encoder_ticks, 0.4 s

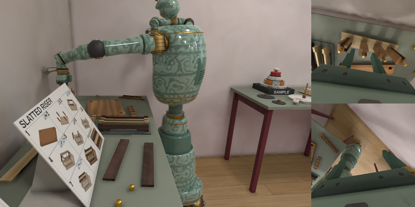R joints 166 62 -147 119 -96 106 -172, 361 -343 372, 0 -1 -100, -1 -100 1, 110. L joints 87 53 -97 62 118 -90 66, 539 461 125, 0 0 -100, 51 -86 0, 48. Torso joints 378. Base. Camera -501 1325 485, 42 -85 -31, -89 -45 4
3938,2759,381,3404,959,3259,88,110,3036,2656,944,2759,3395,1022,2800,48,378,0,0,2048

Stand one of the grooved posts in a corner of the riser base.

3938,2759,381,3404,959,3259,88,110,2978,2632,952,2716,3364,1087,2759,48,378,0,0,2048
